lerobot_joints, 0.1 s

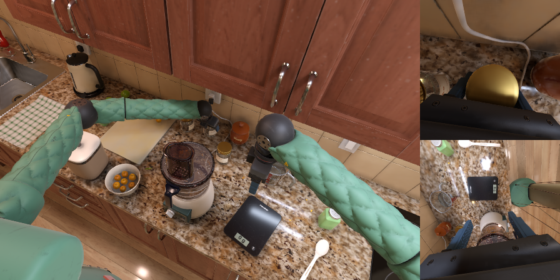R joints 104 61 -83 130 -73 100 -18, 564 -250 432, 0 0 -100, -100 1 0, 78. L joints 78 27 -94 76 63 -61 50, 989 92 54, 39 -5 -92, -12 -99 0, 73. Torso joints 832. Camera 150 -266 1092, 57 24 -79, 43 -90 3
{"right_j1.pos": 103.6, "right_j2.pos": 61.0, "right_j3.pos": -82.5, "right_j4.pos": 129.8, "right_j5.pos": -72.8, "right_j6.pos": 100.4, "right_j7.pos": -18.4, "right_grip.pos": 71, "left_j1.pos": 77.9, "left_j2.pos": 27.0, "left_j3.pos": -94.4, "left_j4.pos": 76.2, "left_j5.pos": 63.1, "left_j6.pos": -61.4, "left_j7.pos": 49.9, "left_grip.pos": 67, "t1.pos": 832.1}

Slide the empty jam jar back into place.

{"right_j1.pos": 103.5, "right_j2.pos": 60.9, "right_j3.pos": -82.5, "right_j4.pos": 129.8, "right_j5.pos": -72.8, "right_j6.pos": 100.4, "right_j7.pos": -18.4, "right_grip.pos": 71, "left_j1.pos": 77.7, "left_j2.pos": 26.4, "left_j3.pos": -94.1, "left_j4.pos": 76.7, "left_j5.pos": 60.5, "left_j6.pos": -64.9, "left_j7.pos": 59.8, "left_grip.pos": 61, "t1.pos": 832.2}
